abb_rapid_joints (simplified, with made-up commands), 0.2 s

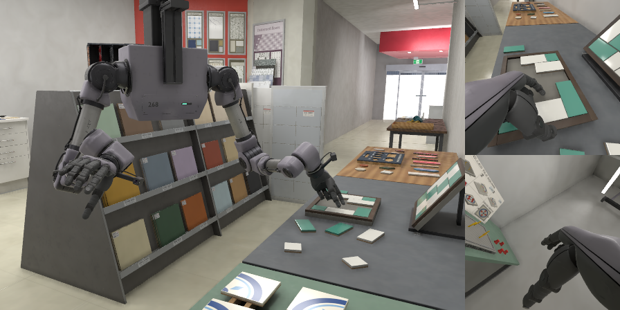R joints 0 20 126 147 55 -155, 546 -352 224, 56 -56 -61, 69 -8 72, 96, tips 15 -12 123, 26 105 124, 5 106 125, -16 106 122, -40 102 103. L joints -4 22 104 -14 -99 144, 403 510 56, 53 19 -83, 63 -74 24, 43, tips 15 -8 124, 24 -89 125, 5 -43 74, -11 -40 66, -27 -37 59. Torso joints 520. Base. Camera 1375 -436 467, -87 46 -18, 47 88 1
T_ROB_R: MoveAbsJ [0.0,20.3,126.1,147.2,55.3,-155.0], v10, fine, tool0;
T_ROB_R: g_MoveTo 96.0;
T_ROB_R: Set_thumb [15.0,-12.1,123.1];
T_ROB_R: Set_index [25.9,105.4,124.4];
T_ROB_R: Set_middle [5.0,106.3,125.3];
T_ROB_R: Set_ring [-16.1,106.2,121.7];
T_ROB_R: Set_little [-39.7,102.0,103.2];
T_ROB_L: MoveAbsJ [-3.5,22.4,104.4,-14.2,-98.6,144.2], v10, fine, tool0;
T_ROB_L: g_MoveTo 43.2;
T_ROB_L: Set_thumb [15.2,-8.1,124.4];
T_ROB_L: Set_index [24.4,-89.4,125.4];
T_ROB_L: Set_middle [5.0,-43.3,73.6];
T_ROB_L: Set_ring [-11.3,-39.9,65.8];
T_ROB_L: Set_little [-27.0,-37.3,59.1];
Set_torso [520.3];
Set_base [0.0,0.0,0.0];

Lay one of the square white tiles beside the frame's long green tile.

T_ROB_R: MoveAbsJ [0.0,20.3,126.1,147.3,55.3,-155.0], v10, fine, tool0;
T_ROB_L: MoveAbsJ [-0.7,22.4,105.6,-11.7,-100.5,133.0], v150, fine, tool0;
T_ROB_L: g_MoveTo 41.0;
T_ROB_L: Set_thumb [15.4,-8.2,124.4];
T_ROB_L: Set_index [24.4,-84.8,125.4];
T_ROB_L: Set_middle [5.0,-43.3,73.8];
T_ROB_L: Set_ring [-11.3,-39.9,66.2];
T_ROB_L: Set_little [-27.2,-37.2,59.2];
